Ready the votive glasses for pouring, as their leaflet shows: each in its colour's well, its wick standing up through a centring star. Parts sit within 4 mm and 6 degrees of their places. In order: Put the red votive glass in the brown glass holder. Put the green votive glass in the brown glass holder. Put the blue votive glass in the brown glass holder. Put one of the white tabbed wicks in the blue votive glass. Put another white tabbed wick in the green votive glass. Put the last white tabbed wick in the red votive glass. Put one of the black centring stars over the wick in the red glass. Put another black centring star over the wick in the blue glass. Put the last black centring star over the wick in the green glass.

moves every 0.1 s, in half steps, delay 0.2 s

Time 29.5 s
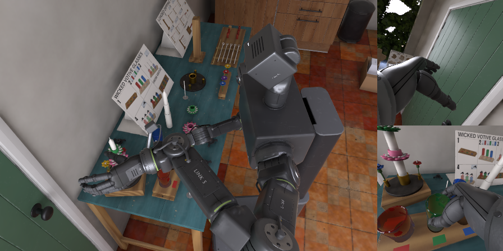C552 R469790435457582462433500575048t512508604i518569605m503569605r489564602l477564592e568763473 L441655341408526530536521591081t513510603i518411604m503411605r489410602l476412586e534649290

R503512503
R503512503
R504512501t503528495
R503512500
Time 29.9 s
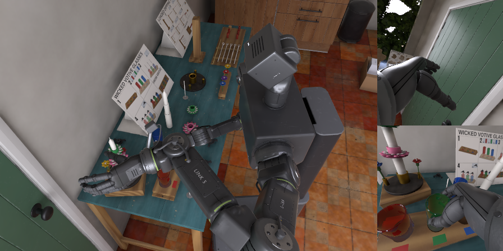C552 R469791435457582462433500575048t512508604i518569605m503569605r489564602l477564592e569763473 L441655341408526530536521591081t513510603i518411604m503411605r489410602l476412586e534649290

R503512500
R501512501
R501512501
R501512501
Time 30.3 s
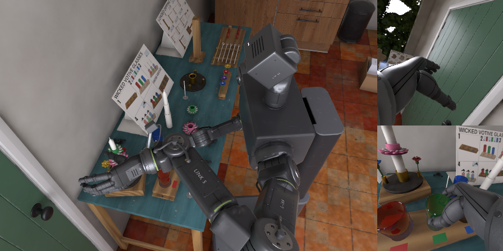C552 R469794435457582462433500575048t514508604i518569605m503569605r489564602l477564592e569763472 L441655341408526530536521591081t513510603i518411604m503411605r489410602l476412586e534649290

R501510501
hold
hold
hold
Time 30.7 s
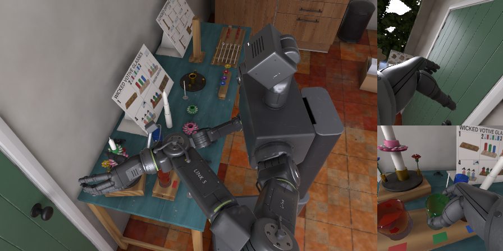C552 R469796435457582462433500575048t514508605i518569605m503569605r489564602l477564592e569763472 L441655341408526530536521591081t513510603i518411604m503411605r489410602l476412586e534649290

Rt500522497i500487499m500493499r500498500
Rt500507500i500496500m500498500r500499500
Rt500499500i500501500m500501500r500501500l500501500
Rt500499500i499501500m500501500r500502500l500502500
Rt500499500i499502500m500502500r500503500l500503500
